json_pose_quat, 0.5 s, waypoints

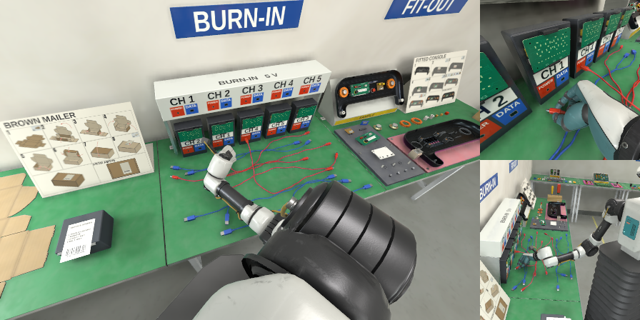R 512 -450 19, 64 -2 -77, -2 -100 0, 0, tips 15 36 124, 17 57 125, 6 44 69, -9 40 61, -21 40 56. Base. Head -49 49. Camera 54 -63 688, 42 -49 -76, -75 -66 2
{"arm": {"position": [0.512, -0.450, 0.019], "rotation": [0.005, 0.940, -0.010, 0.341], "gripper": 0.000, "thumb": [0.015, 0.036, 0.124], "index": [0.017, 0.057, 0.125], "middle": [0.006, 0.044, 0.069], "ring": [-0.009, 0.040, 0.061], "little": [-0.021, 0.040, 0.056]}, "base": [0.000, 0.000, 0.000], "head": [-0.851, 0.848]}

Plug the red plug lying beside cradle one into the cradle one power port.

{"arm": {"position": [0.485, -0.443, 0.076], "rotation": [0.066, 0.922, -0.183, 0.334], "thumb": [0.017, 0.046, 0.120], "index": [0.018, 0.046, 0.121], "middle": [0.006, 0.044, 0.064], "ring": [-0.009, 0.041, 0.057], "little": [-0.021, 0.041, 0.052]}}
